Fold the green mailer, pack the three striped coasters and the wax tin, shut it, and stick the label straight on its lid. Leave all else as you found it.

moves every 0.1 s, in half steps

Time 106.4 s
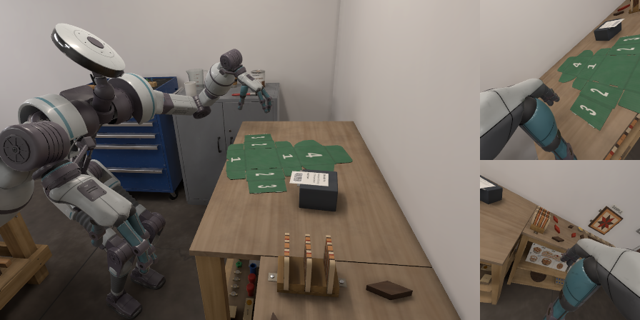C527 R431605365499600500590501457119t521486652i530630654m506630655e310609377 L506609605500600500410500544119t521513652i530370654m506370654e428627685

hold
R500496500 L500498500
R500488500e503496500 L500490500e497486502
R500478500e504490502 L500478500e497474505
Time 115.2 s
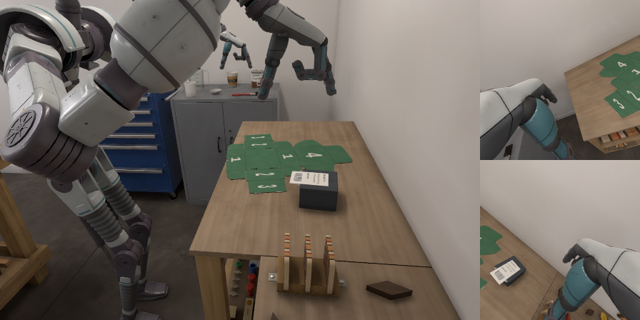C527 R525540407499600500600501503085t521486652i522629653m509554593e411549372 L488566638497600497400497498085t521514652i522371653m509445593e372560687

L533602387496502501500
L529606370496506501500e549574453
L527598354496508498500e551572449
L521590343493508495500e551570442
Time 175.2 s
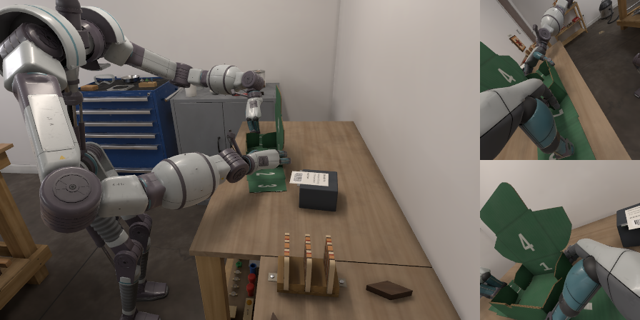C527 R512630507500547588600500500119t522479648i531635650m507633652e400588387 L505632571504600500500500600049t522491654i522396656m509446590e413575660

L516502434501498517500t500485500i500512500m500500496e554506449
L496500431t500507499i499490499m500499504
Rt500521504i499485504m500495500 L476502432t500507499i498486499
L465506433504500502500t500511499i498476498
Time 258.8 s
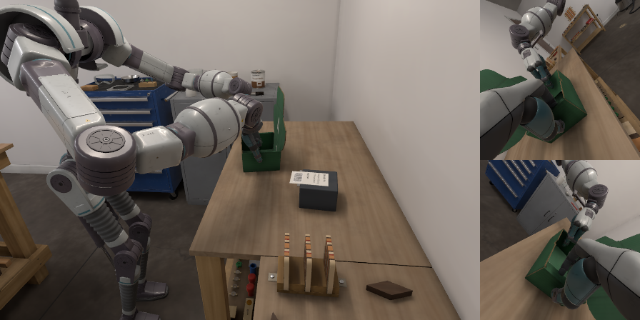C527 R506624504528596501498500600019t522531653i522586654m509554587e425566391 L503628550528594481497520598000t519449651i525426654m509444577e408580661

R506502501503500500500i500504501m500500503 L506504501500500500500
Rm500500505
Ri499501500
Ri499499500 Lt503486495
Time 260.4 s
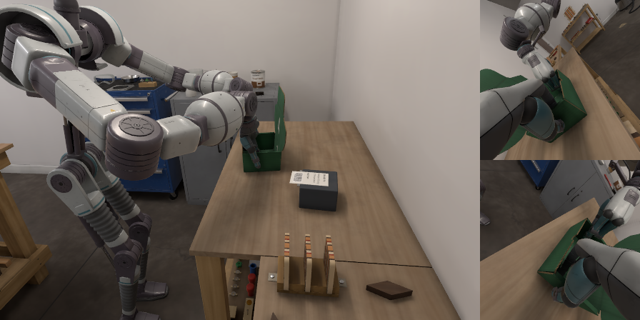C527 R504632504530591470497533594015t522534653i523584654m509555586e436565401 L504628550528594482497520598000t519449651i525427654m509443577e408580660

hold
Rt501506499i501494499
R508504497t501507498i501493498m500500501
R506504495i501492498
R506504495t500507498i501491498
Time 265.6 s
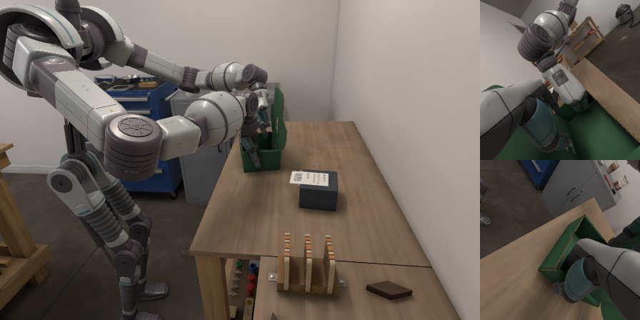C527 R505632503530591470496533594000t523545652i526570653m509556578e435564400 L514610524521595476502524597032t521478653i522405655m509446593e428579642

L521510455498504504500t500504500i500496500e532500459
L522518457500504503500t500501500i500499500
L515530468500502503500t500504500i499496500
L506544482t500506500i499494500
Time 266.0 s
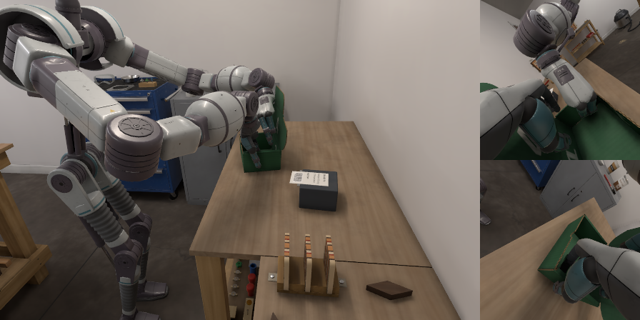C527 R505632503530591470496533594000t523545652i527570653m509556578e435564400 L518614516518595475504525597037t521481653i521402655m509446593e434580634

Rt506532486 L500538497500500500500t500510500i500491500
L501516502t500511500i500489500
Lt500509500
Li500492500
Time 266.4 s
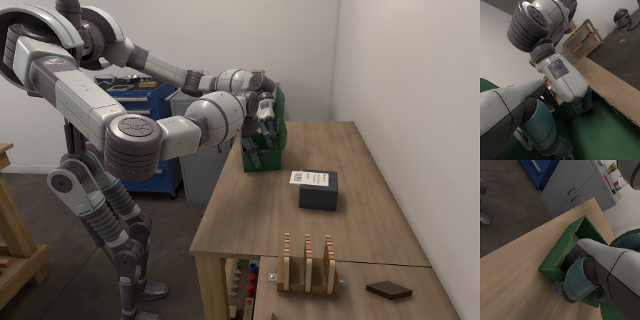C527 R505632503530591470496533594000t524545652i527570653m509556578e435564400 L518618516518595475504525597052t521493653i521394655m509446593e433582633

Li500492500
Li500492500
L500500497t500499500i500497500
L501496494t501492500i501507500m500500499
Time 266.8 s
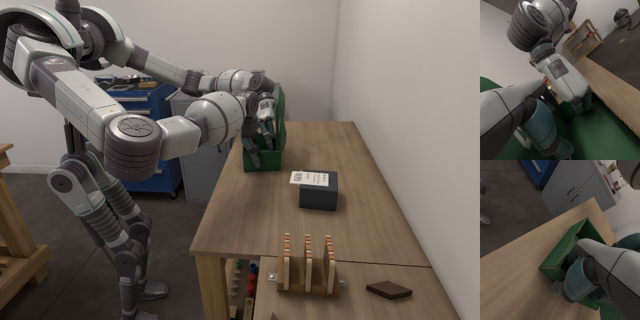C527 R505632502530591470496533594000t524545652i527570653m509556578e435564400 L518618516518595475504525597055t521494653i522392655m509446593e433582633

L504494492t501479499i501520499m500500496
L504496492t502467496i503532496
L503500495t500504500i499495500m500500501
hold
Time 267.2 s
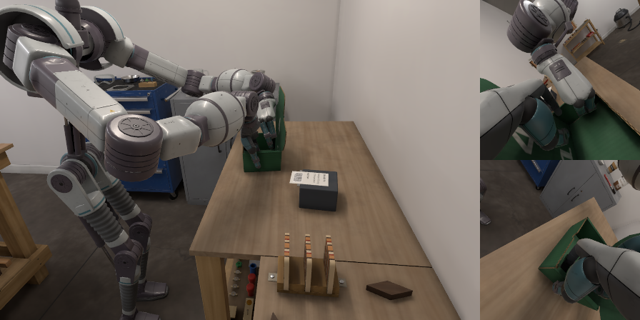C527 R505632502530591470496533594000t524545652i527570653m509556578e435564400 L519617515518595475504525597029t522476653i523407655m509446591e434581632

Li498479501
L500500500
Rt506532486
L500508500
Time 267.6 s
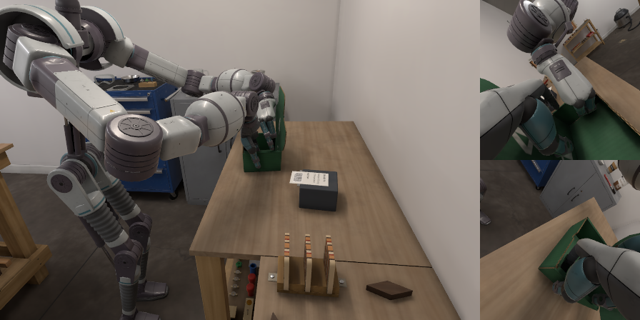C527 R505632502530591470496533594000t524545652i527570653m509556578e435564400 L518617515518595475504525597050t522490653i521394655m509446593e434581632

L501522502
L500528500
L500526500
L502526499
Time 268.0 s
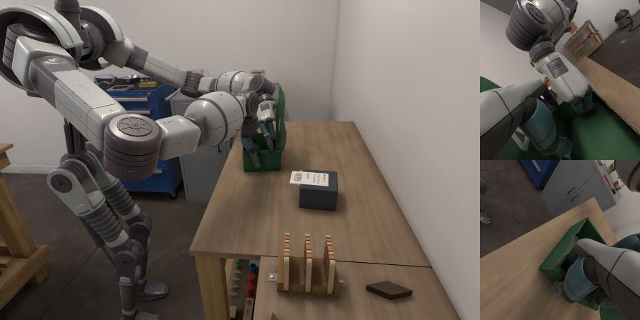C527 R505632502530591470496533594000t524545652i527570653m509556578e435564400 L518619515519594472504527596052t522490653i520391654m509446593e433583631

Li501504501
hold
L502522499i502505501
Li502506501
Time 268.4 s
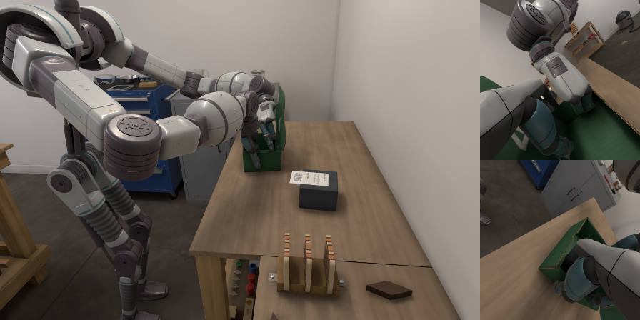C527 R505632502530591470496533594000t524545652i527570653m509556578e435564400 L518619515519594471504529596052t522491653i520391654m509446593e432584631

L503522498
Li503507501
Rt507532486i503474488 Li503507501
Li503508501
L502528499i503508501
Ri505476489 L503538500i503509501
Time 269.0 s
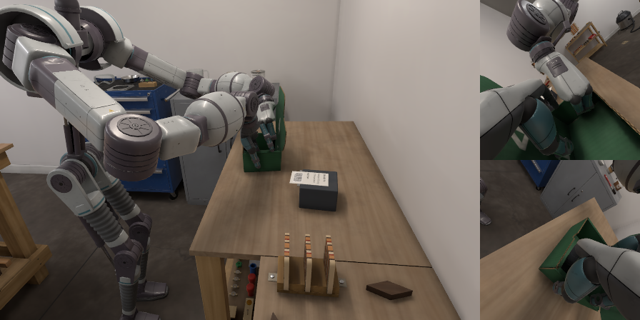C527 R505632502529591470496533594000t523545652i525570653m509556578e435564400 L518619515519594470504529596052t522491653i520391654m509446593e432584631

L501546502
L501554502i504510501
L501556502i504512501
L502554499i505514502
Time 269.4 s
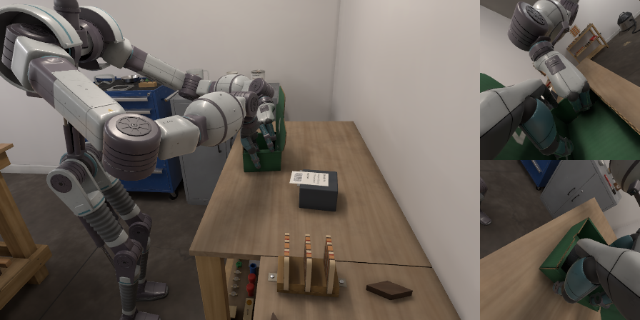C527 R505632502530591470496533594000t523545652i525570653m509556578e435564400 L518621516519593467504532595054t522491653i519386653m509446593e430586632

L502552496i505517502
L503554495i506520502
L503554495i506522502
L502556496i506523502
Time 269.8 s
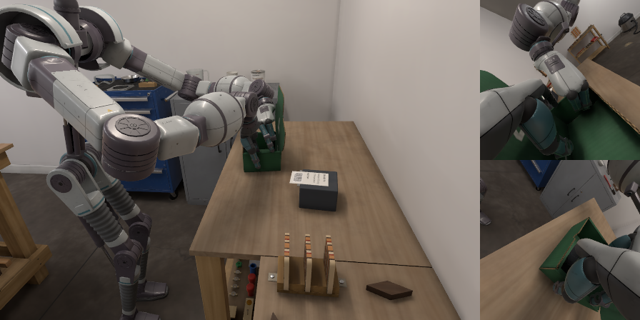C527 R505632502530591470496532595000t523545652i524570653m509556578e435564399 L518621515520592466505534594054t522491653i520386653m509446593e430587631

Li506525502
Li507527502
Li507528501
Li507529501
Li507530501
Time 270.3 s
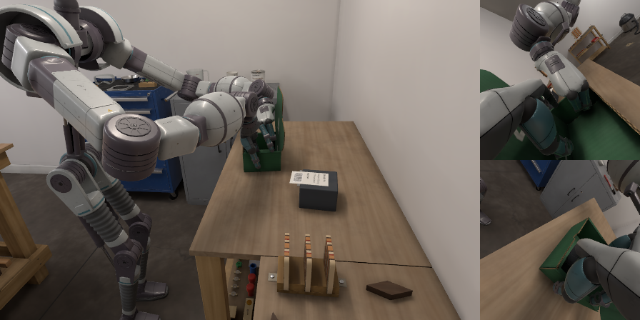C527 R505632502530591470496532595000t523545652i525570653m509556578e435564400 L518621515520592465504535594054t522491653i520387654m509446593e429587632

Rt505517494i502487495 L502540496i507531500
R502500503t500499500i500499500 L502512499i507532500
Ri500501500 L501482514t500503500i507529500
Ri500501500 L498450542
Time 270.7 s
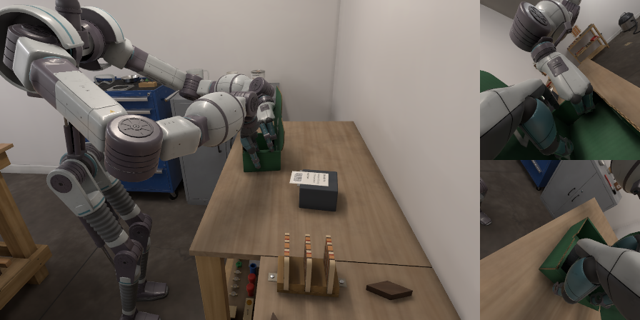C527 R505632503529591470496533594001t523543652i524571654m509556578e435565400 L519618516519593469503531595049t522491653i523397656m509446593e431585632

R505484496502502499500t501500500i500501500 L485432571i504519499
R504458499508504501500t501500500i500501500 L468432585510500500500i499496500e476450573
R502440499518504501500t500498500i499503500 L450456588506496501500t499494500i495486500e455462582
R499438493530504502500t499492500i499509501m500498506 L437476588506494501500t500497500i495481500e439472587
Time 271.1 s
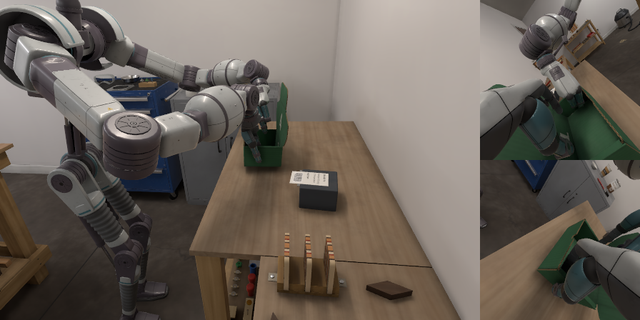C527 R506624503529592475498527596003t524540653i524573654m509556578e434562397 L513605532520595475502525597045t521492653i525408655m509446593e426576647

R493440485537502504500t498496500i499505501m500498507 L432486588503494500500t500494500i496491500e428478586
R488434479538502503500t499494500i499508501m500499504 L432488588503494500500t500500499i498492500
R485430468534502498500t499498500i499504500m500498505 L433486589503492500500t500500499
R481438457527500492500t499495500i499507500m500498505 L432488588503492500500t500504500i500495500
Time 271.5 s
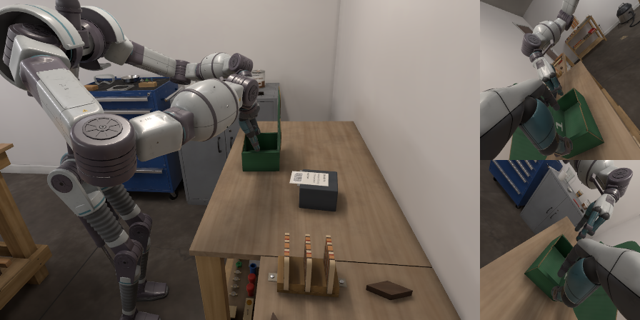C527 R504609500528596498500503600012t522534653i523582655m509554585e424559386 L500601550523595478497523597048t521489653i521396655m509446593e410571665

R485452446518500483500t499498500i499503500 L430488589503494500500t500502501i500498500
R494470441509500475500t499495500i499506500m500500503 L433486589503494500500i500498500
R501484438503500472500t500497500i500503500m500501502 L433486589503494500500t500499500i500500499
R504492438499500470500t500494500i499506500 L434488588503492500500e405430568
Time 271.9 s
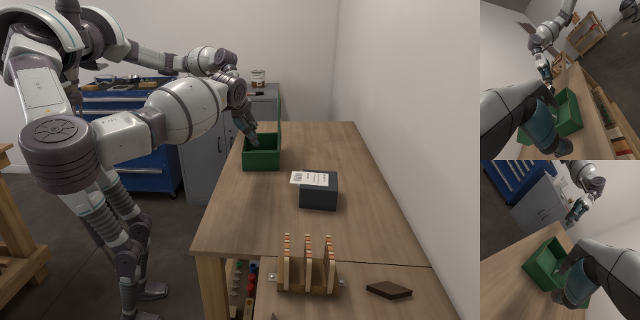C527 R503600488543590505499495600019t521530653i522588655m509552590e410555374 L486597569525595481492521597051t521491654i521393655m509446593e391561680

R507494438498502468500t500497500i499503500m500501502 L433486589503492500500t500501500i500499500
R507494438498502468500t500494500i499505500e439472459 L433484589503494500500t500499500i500501500
R507492438498500468500t500497500i500503500m499502502 L433484589503494500500
R507492438498500468500t500494500i499505500 L433486589503492500500i500502500
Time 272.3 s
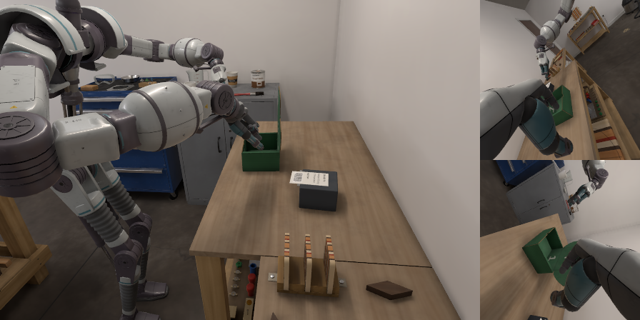C527 R505598477561580504499496600026t521526653i522592655m509553592e398549365 L474594585527595484488520597051t521491653i521393654m509446593e370543692

R505496439498500468500t500497500i500503500 L434486588503492500500t500501500
R507494438498500468500t501494500i500505500 L433484586503494500500t500496500i500505500m500500499
R509492437498502468500t500497500i500503500 L434484588502494499500t500499500i500502500m500499500
R509494437498502468500t500494501i500505500 L434484588502492499500t500497500i500503500
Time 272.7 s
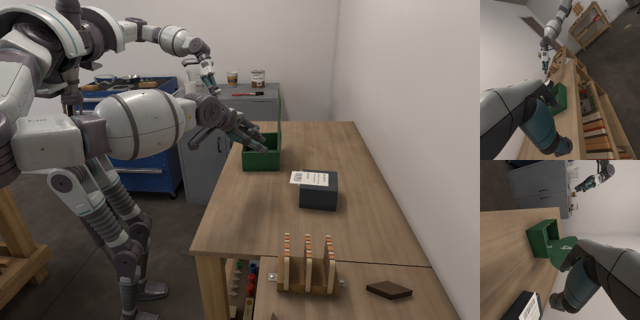C527 R507595464577564503498498600034t521521653i522597655m508555593e386544359 L460590604529595487483518597047t521489653i521397654m509446592e350513697

R507494438498500468500t500497500i500502500 L434484588503492500500t500499500i500499500m500500501e415374483
R509494437498500468500t500495500i500505500 L433484589503492500500e410402477
R510494438498502468500t500498500i500502500 L448488570503494500500e430436479
R511494440498502468500t500495500i500505500e470468488 L473496537e466470489
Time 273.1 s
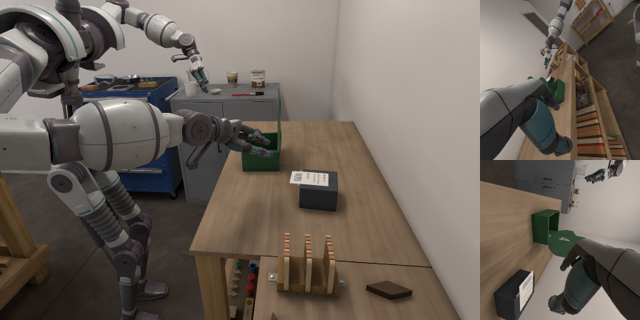C527 R510592451589545502498499600041t521516653i522601655m508555593e376538356 L446586622531595491477517596046t521487653i521397654m509446593e332491693

R510496451499500476500t500493500i500507500e481468492
R509496473500500487500t500490500i500510500e489482496
Rt500489500i500511500e499498498 L504504499
Rt500488500i500511500
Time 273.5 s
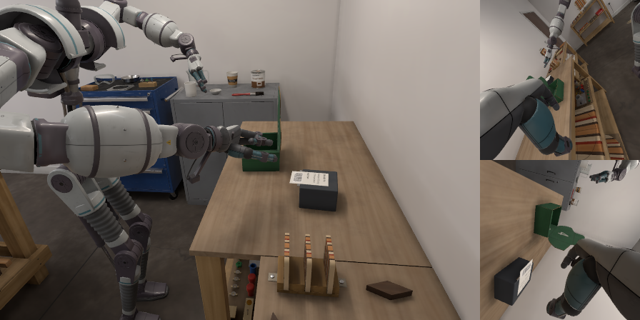C527 R511591443595532502498500600057t521506653i521612655m508555593e374533354 L445586625530595491477516596046t521487653i521397654m509446593e331490692

Rt500488500i500511500
hold
Ri500503500
hold
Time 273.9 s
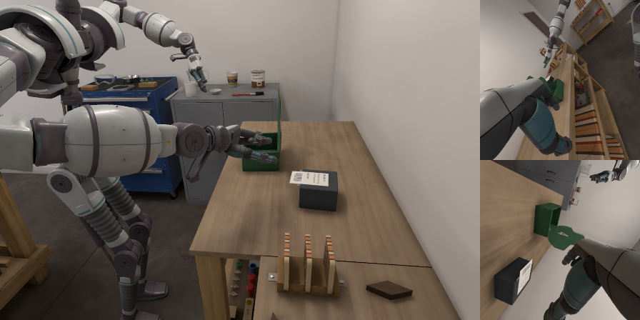C527 R511590443595532501499500600074t521494653i521623655m508555593e374533354 L444586625530595491477516596046t521487653i521397654m509446593e331490692

R500502500i500499500 L500504500
R497500500 L500504500
hold
hold
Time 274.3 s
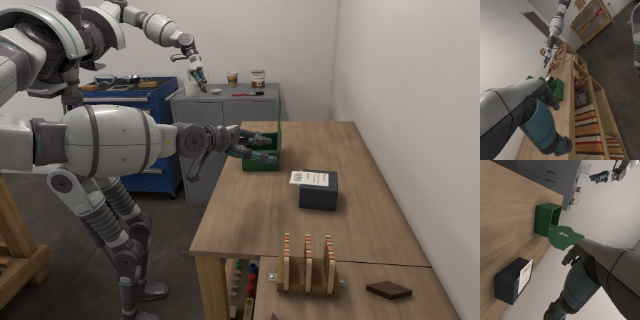C527 R511591443595532501499500600074t521493653i521622655m508555593e373533354 L445587625530595491477516596046t521487653i521397654m509446593e331490692

hold
hold
Lt500503501i501496501m500500505
Lt500511501i503488502m499496525
Lt500520500i506483501m497469551
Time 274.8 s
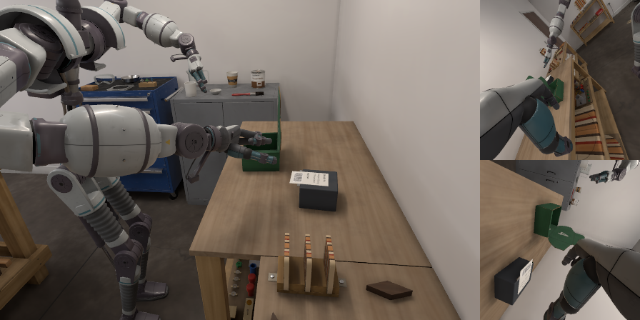C527 R511591443595532501499500600074t521493653i521622655m508555593e373533354 L445587625530595491477516596049t521489654i522394655m509446596e331490692

Lt500522498i507479498m497441553
Lt500516497i506485497m498430534
Lm500451511
Lt500503499m501476501
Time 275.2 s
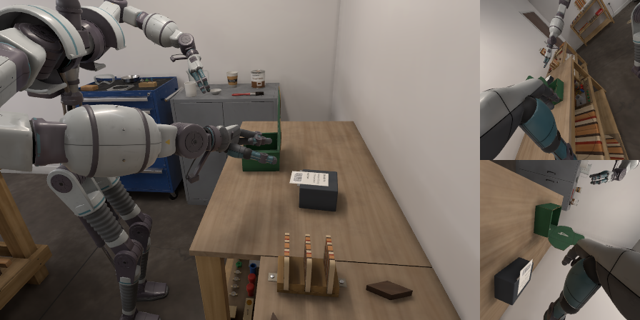C527 R511591443595532501499500600074t521493653i521622655m508555593e373533354 L444587625530595491477516596118t521513652i530371654m505377655e331490692

hold
hold
Ri501501500m500500504 Lm500499500
Rt500497500i504504500m499504524
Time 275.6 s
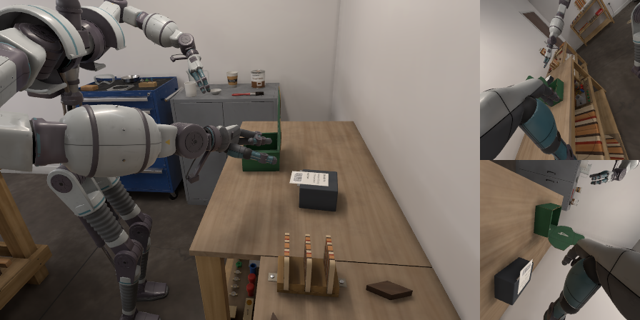C527 R511591443595532501499500600074t521493653i522623655m508554595e373533354 L444587625530595491477516596119t521514652i530370653m506370654e331490692

Rt500495499i506506499m498529550
Rt500494499i507506499m498559555
Rt500496499m499569537
Rm499544512
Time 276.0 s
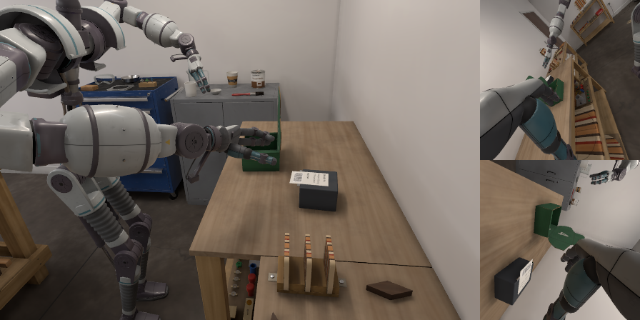C527 R511591443595532501499500600115t521487652i529630654m506616655e373533354 L445587625530595491477516596119t521514652i530370653m506370654e331490692

Rm500523501
Rm500509499
hold
hold
hold
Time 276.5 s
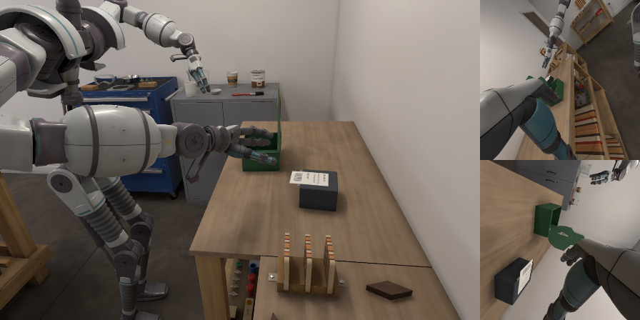C527 R511591443595532501499500600119t521487652i530630654m506630654e373533354 L445587625530595491477516596119t521514652i530370653m506370654e331490692

hold
B500497498
B501492495
B502485491
B502479487
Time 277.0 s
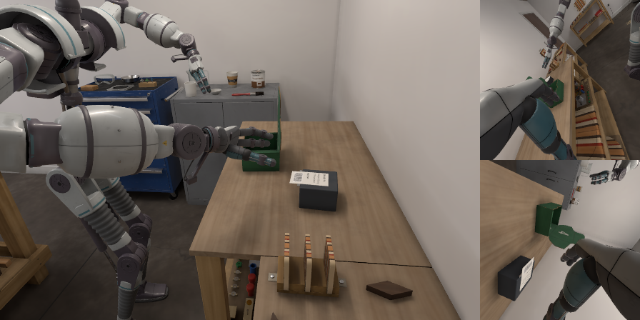C527 R510590439595532500500500600119t521487652i530630654m506630654e372533351 L446587621530595490478517596119t521514652i530370653m506370654e334490690

B502473484
B503469482
B503465480
B503464478
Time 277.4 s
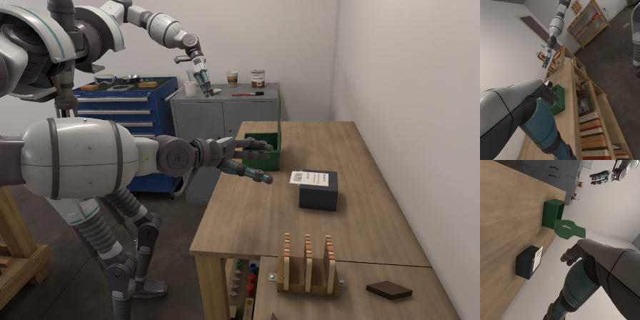C527 R507591417595532495505500600119t521487652i530630654m506630654e364533337 L452587603529595489483516597119t521514652i530370653m506370654e344490677

B503464478
B504465479
B503466480
B503469482
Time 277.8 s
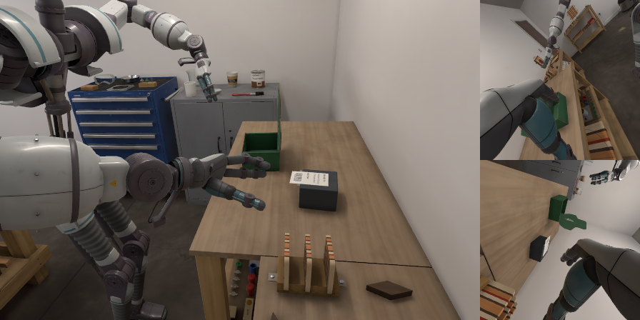C527 R501591393594532489511500599119t521487652i530630654m506630654e354533322 L459587581529595488489516598119t521514652i530370653m506370654e355490662

B502474484
B502480488
B501486491
B501492495
